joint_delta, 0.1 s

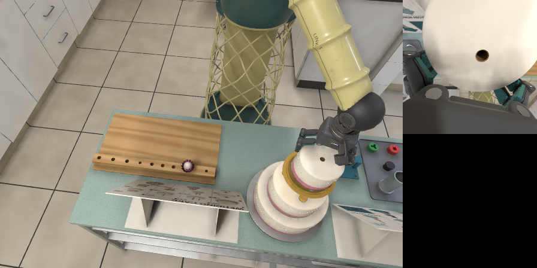R joints 121 -15 34 73 -21 -56 59, 772 226 328, -10 2 -99, -25 -97 1, 111. Torso joints 830. Camera 1182 -50 991, -53 -10 -84, -18 98 -1

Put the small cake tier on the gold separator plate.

R502500497506501510503461 T501
